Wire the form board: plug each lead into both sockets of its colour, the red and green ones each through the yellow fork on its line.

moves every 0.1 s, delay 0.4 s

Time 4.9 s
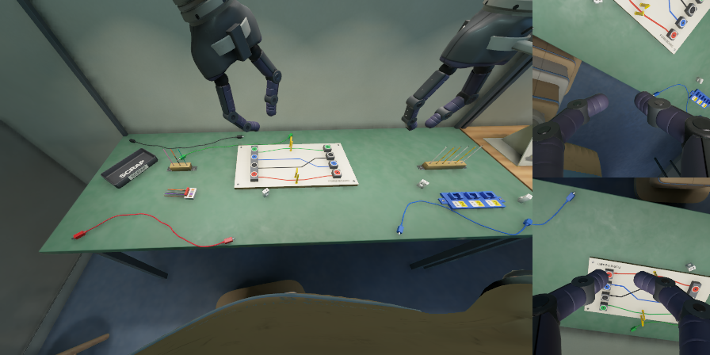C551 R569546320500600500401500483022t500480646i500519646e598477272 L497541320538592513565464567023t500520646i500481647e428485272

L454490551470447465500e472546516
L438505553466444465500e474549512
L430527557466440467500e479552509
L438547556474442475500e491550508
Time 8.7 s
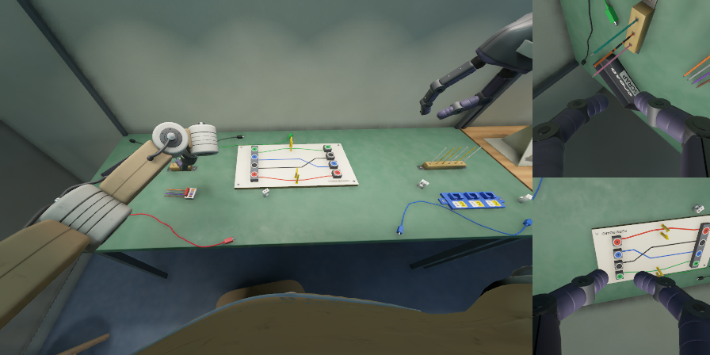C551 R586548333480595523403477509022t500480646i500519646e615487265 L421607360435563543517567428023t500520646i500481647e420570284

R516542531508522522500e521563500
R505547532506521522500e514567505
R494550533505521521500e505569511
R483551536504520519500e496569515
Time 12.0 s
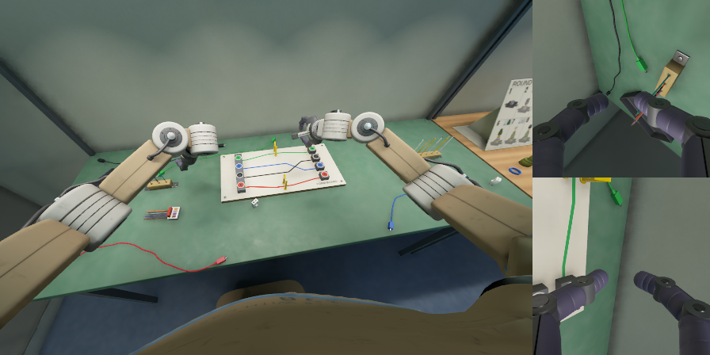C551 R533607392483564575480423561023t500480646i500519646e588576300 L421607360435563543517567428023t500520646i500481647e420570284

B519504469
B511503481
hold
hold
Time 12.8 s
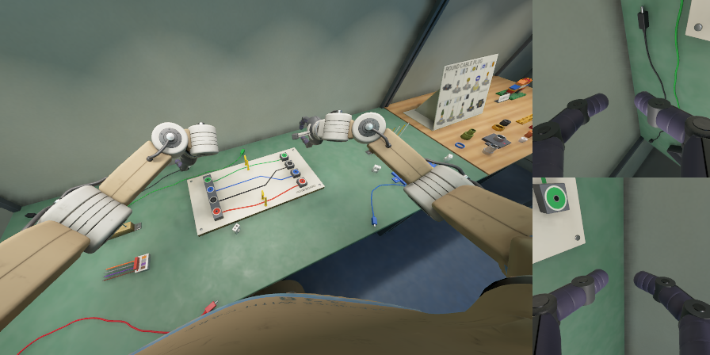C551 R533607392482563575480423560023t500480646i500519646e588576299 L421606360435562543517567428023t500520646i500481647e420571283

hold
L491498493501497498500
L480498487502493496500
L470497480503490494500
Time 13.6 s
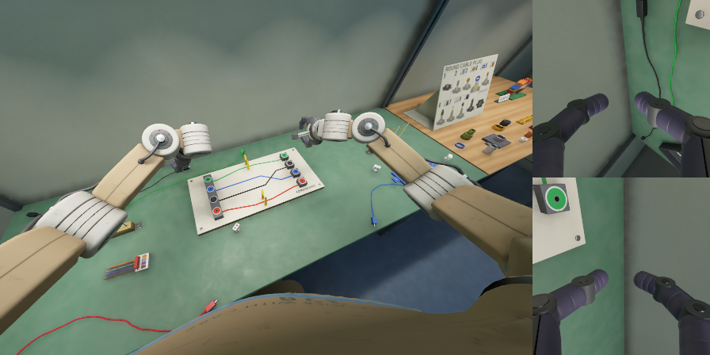C551 R533607392482563575480423560023t500480646i500519646e588576300 L413606355435565538528568432023t500520646i500481647e415575280

L456496471504484492500
L457496472504484491500
L457497472503484491500e482507483
L459500474502485491500e482504485
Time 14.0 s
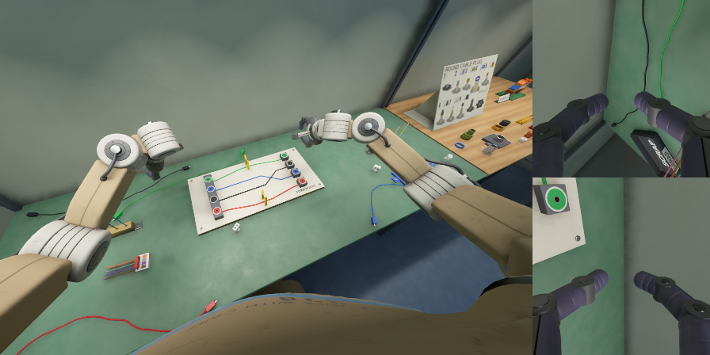C551 R533607392482563575480423560023t500480646i500519646e588576300 L397606345436571529548567443023t500520646i500481647e409582273

L463504476500487490500e488503489
L471511480497490487500
L478517485494492486500
L486521491492496485500
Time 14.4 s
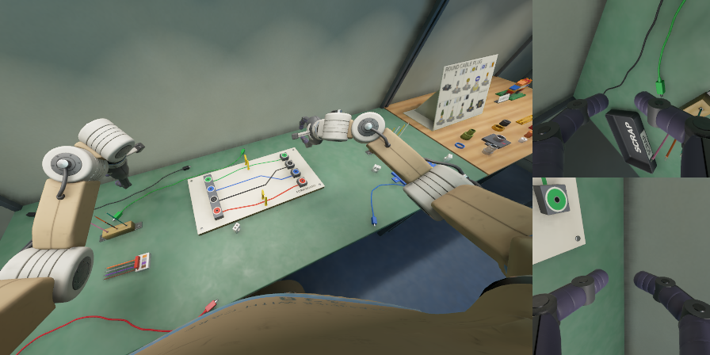C551 R533607392482563575480423560023t500480646i500519646e588576300 L376605332442580517571559462023t500520646i500481647e400588263

L492523494491498485500
L497524497491500486500
L499525498490501485500
L500524498491501486500
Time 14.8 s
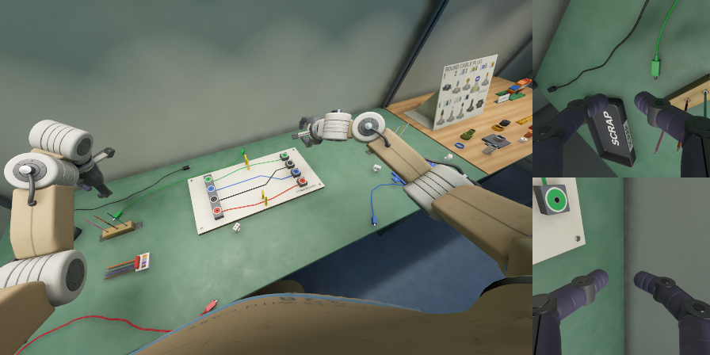C551 R533607392483563575480423560023t500480646i500519646e588576300 L366613325460592504586539467023t500520646i500481647e400588263

L500522498492501487500
L499516498494501490500
L500511498495501493500
L501505498
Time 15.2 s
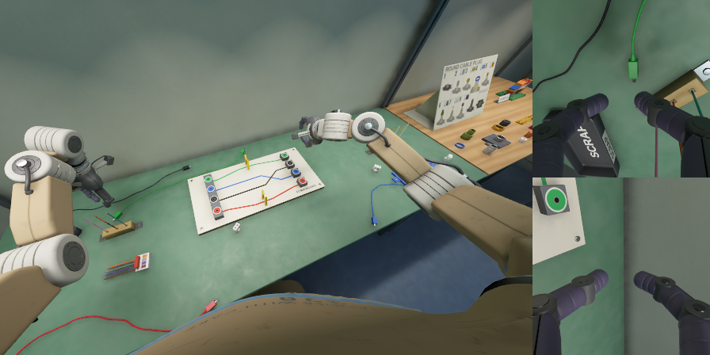C551 R533607392483563575480423560023t500480646i500519646e588576300 L365625324482598490592513463023t500520646i500481647e399582268

hold
hold
hold
hold
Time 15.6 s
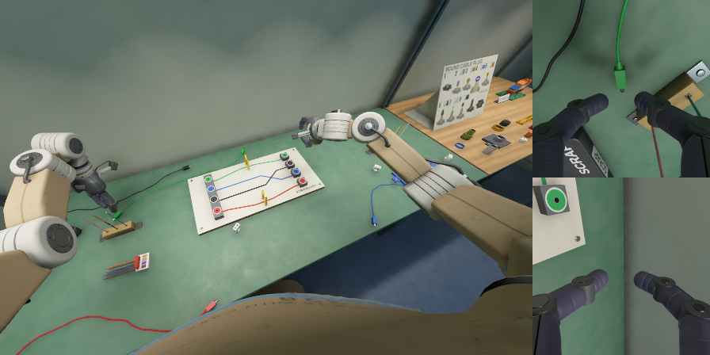C551 R533607392483563575480423560023t500480646i500519646e588576300 L365631324493598482592500461023t500520646i500481647e397576272

hold
L502498498
L503497499
L502497499
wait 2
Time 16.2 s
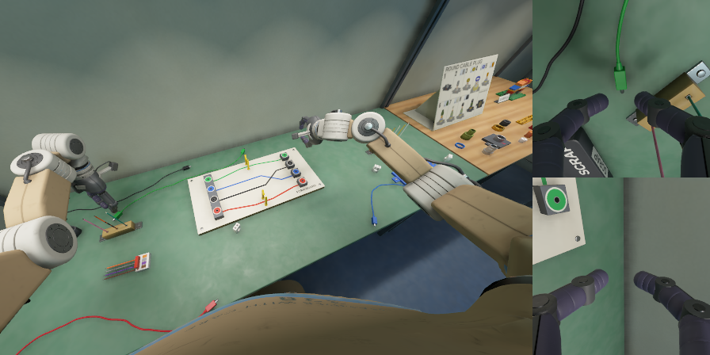C551 R533607392483563575480423560023t500480646i500519646e588576300 L365631324492598482592500461023t500520646i500481647e397576272

L500508497500497500500
L499518496500494499500
L498521495500495499500
L498517495501497500500
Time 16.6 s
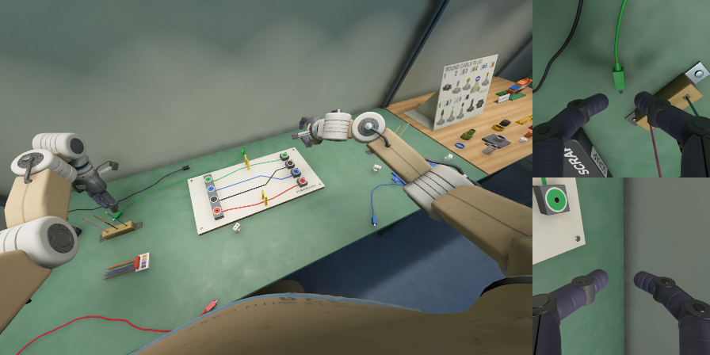C551 R533607392483563575480423560023t500480646i500519646e588576300 L366631324492598482592500461023t500520646i500481647e397576272

L499510495
hold
hold
hold
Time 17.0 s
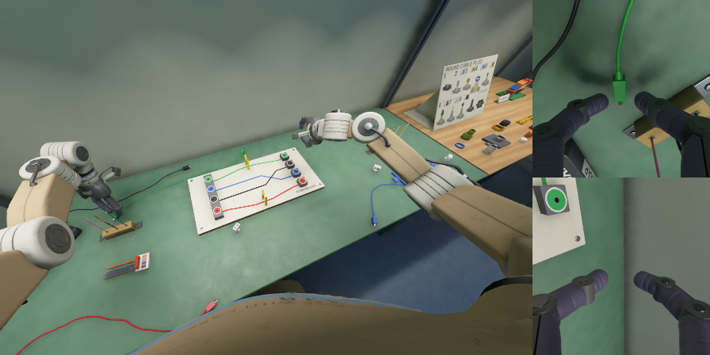C551 R533607392483563575480423560023t500480646i500519646e588576300 L365638323495598482595499467023t500520646i500481647e396576272

L502499498
L502500499
L501501499
L501501498
L501502498
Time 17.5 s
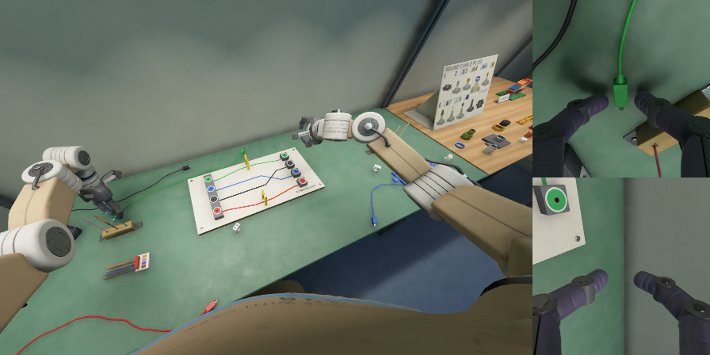C551 R533607392483563575480423560023t500480646i500519646e588576300 L365640322494598482595500468023t500520646i500481647e396577271

L501502498
L501498498
hold
hold
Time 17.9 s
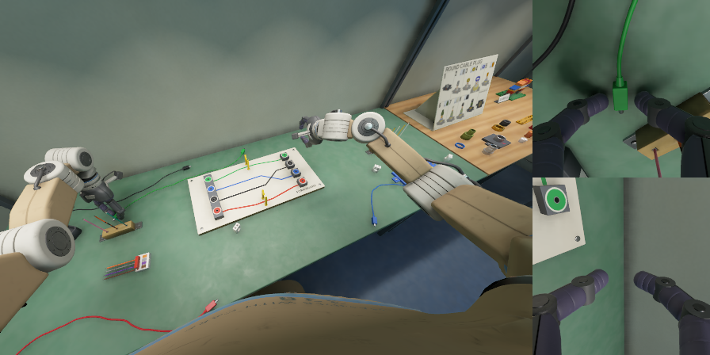C551 R533607392483563575480423560023t500480646i500519646e588576300 L365642322494598482595500468023t500520646i500481647e396577271

hold
hold
hold
L502499501
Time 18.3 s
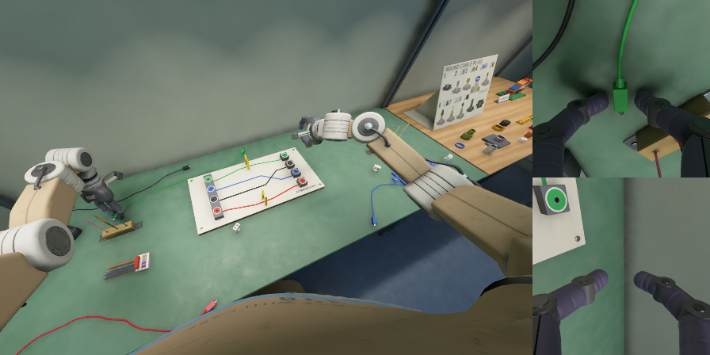C551 R533607392483563575480423560023t500480646i500519646e588576300 L365642322494598482595500468023t500520646i500481647e396577271

L503499502
L503499501
L502499500500500501500i500499500
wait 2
L501498498
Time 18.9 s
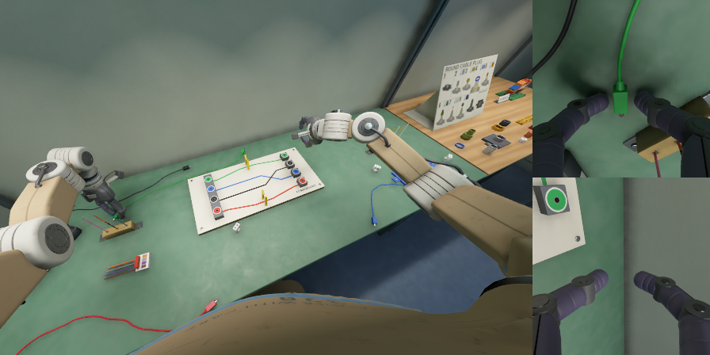C551 R533607392483563575480423560023t500480646i500519646e588576300 L365642323494598482595500468023t500520646i500481647e396575272

L501497498
L501496498
hold
hold
hold
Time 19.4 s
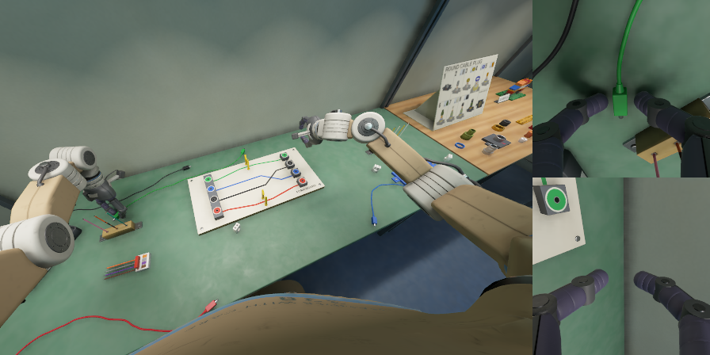C551 R533607392483563575480423560023t500480646i500519646e588576300 L365642324494598482595500468023t500520646i500480647e396575272

hold
hold
L501498497
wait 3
Lt500494500i500505500
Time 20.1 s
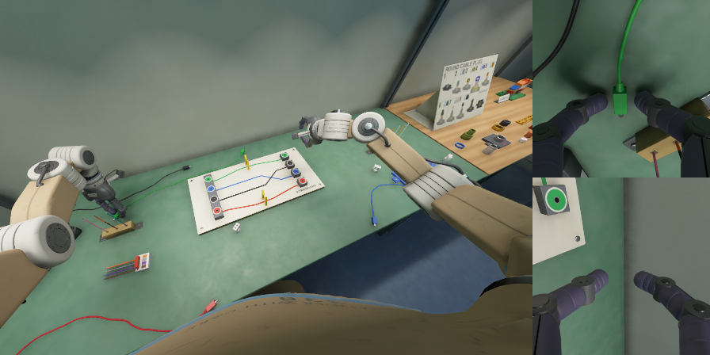C551 R533607392483563575480423560023t500480646i500519646e588576300 L365641324494598482595500468024t500520646i500480647e396575272

hold
Lt500494500i500505500
Lt500494500i500505500
Lt500494500i500505500
Lt500499500i500502500
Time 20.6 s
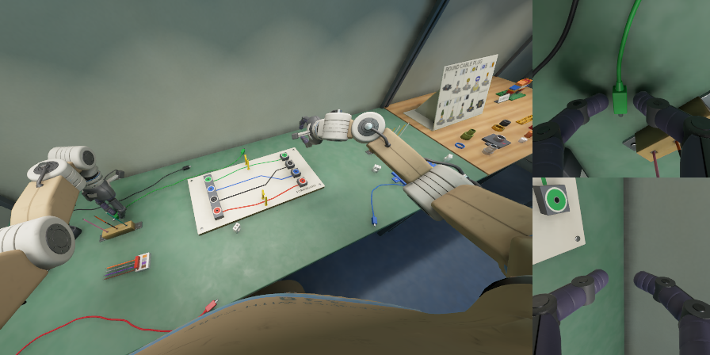C551 R533607392483563575480423560023t500480646i500519646e588576300 L365641323494598482595500468019t500517646i500482647e396576272

Lt500491496i500514494
Lt500482490i500527485
Lt500475485i500536477
Li500535479
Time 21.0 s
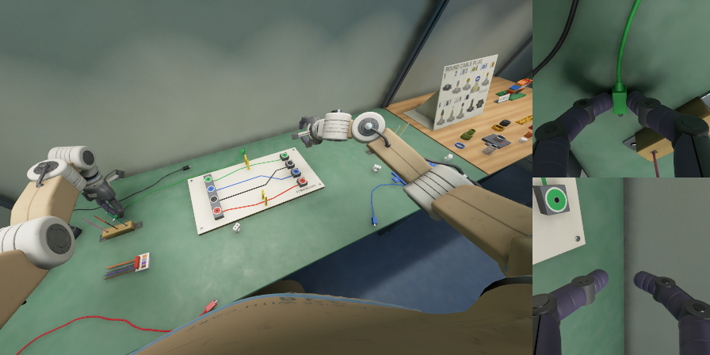C551 R533607392483563575480423560023t500480646i500519646e588576300 L365641323494598482595500468010t500512647i500485647e396576272

Lt500476486i500535479
hold
hold
L502491498503501501500
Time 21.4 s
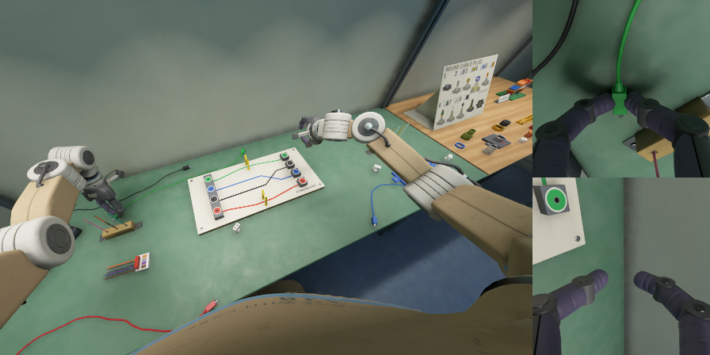C551 R533607392483563575480423560023t500480646i500519646e588576300 L365641323494598482595500468006t500510645i500487646e396576272

L502482498506503502500
L501473498509505504500
L501465499511506506500
L501461499513506507500
R502498499 L502460498514506507500
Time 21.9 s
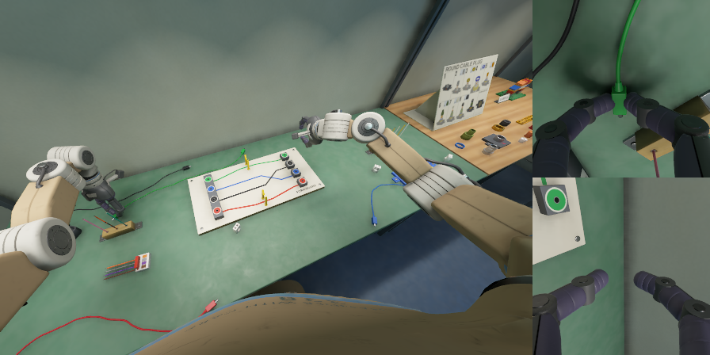C551 R533607392483563575480423560023t500480646i500519646e588576300 L366639323492599485594502467006t500510645i500487646e398580269

R506498499500499499500 L503463497514506507500
R511499499 L505465498514506507500
R520499499500497498500 L509471497515506506500
R530499499500496497500 L513478496515505506500
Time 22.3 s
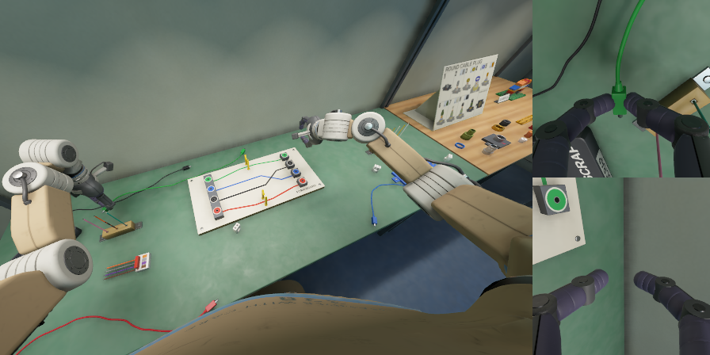C551 R533607392483563575480423560023t500480646i500519646e588576300 L365624324483598504590518461006t500510645i500487646e403589263

R539498499499495495500 L517485494514504506500
R546498500499494494500 L519493493514503505500
R548498500499493495500 L519498493513503504500
R549498500499493495500 L520499493513503503500e525514478
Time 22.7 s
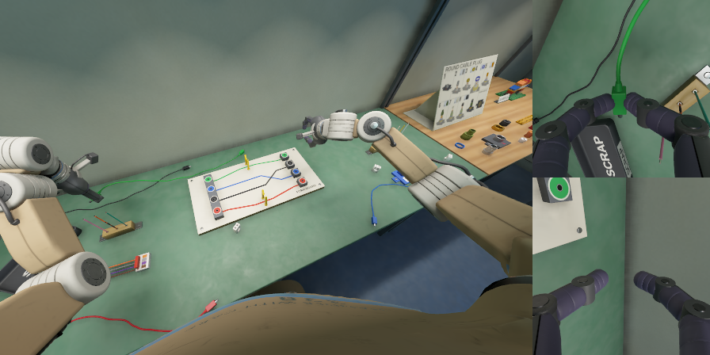C551 R540607392482564575476423560023t500480646i500519646e594575299 L368611323475593528584536459006t500510645i500487646e411595259

R546498500499494495500 L519499494512503503500
R542498500500494495500 L517499494511502503500
R532498500500495496500 L513500495509501502500
R523498499500497497500 L509500496507501501500
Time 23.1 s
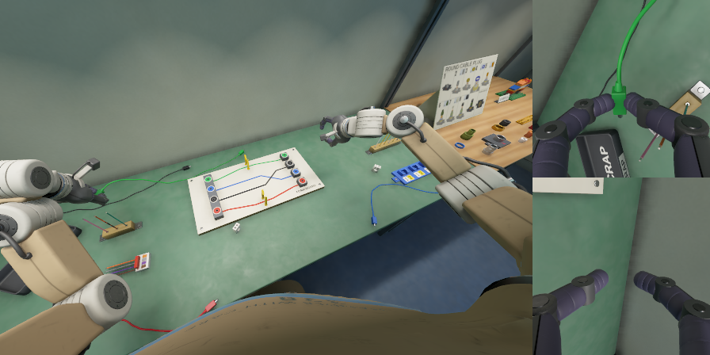C551 R557607392480566572466426558023t500480646i500519646e602571296 L375608322470584546579548463006t500510645i500487646e419601251

R511498499500499498500
L500499499
hold
hold
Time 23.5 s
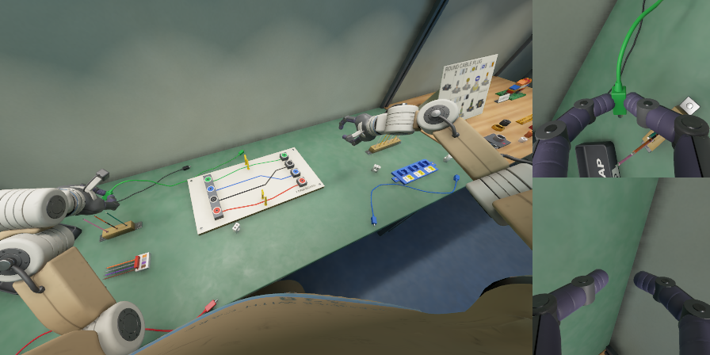C551 R576607393478568570456429555023t500480646i500519646e611566292 L383608320468573561576558470006t500510645i500487646e426607239

hold
hold
L498499499
L497500499
